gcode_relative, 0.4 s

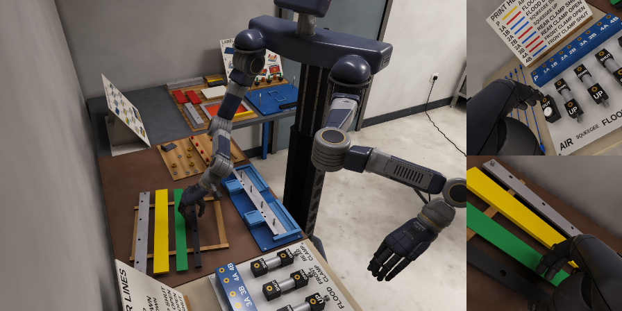R 519 -91 61, 0 0 -100, 80 -60 0, 30, tips 15 24 124, 23 70 125, 6 70 125, -10 40 66, -22 39 60. L 401 560 273, 0 0 -100, -92 38 0, 96, tips 15 12 123, 21 -106 124, 4 -106 125, -13 -107 122, -28 -104 102. Base. Camera 1061 641 1014, -58 -55 -60, -69 73 -1

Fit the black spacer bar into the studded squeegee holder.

T1 G91 G1 X-1.0 Y-0.7 Z-21.1 A0.0 B0.0 C0.0 S30.7
